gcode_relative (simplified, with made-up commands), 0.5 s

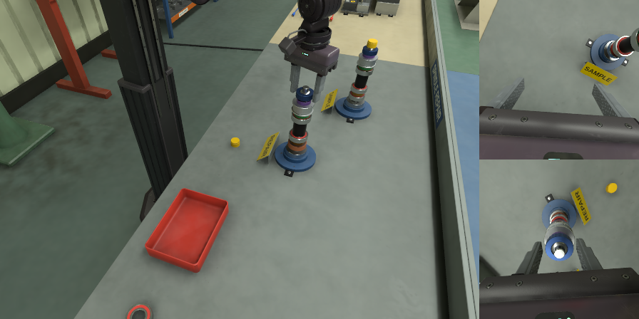R 466 -41 1047, 0 0 -100, -97 24 0, 54. L 380 364 1021, 30 17 -94, 50 -87 0, 110. Base. Camera 648 -691 1477, -35 61 -71, 88 48 -1

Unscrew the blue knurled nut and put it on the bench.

T1 G91 G1 X0.0 Y-0.4 Z-0.2 A-0.2 B0.1 C-28.5 S3.0
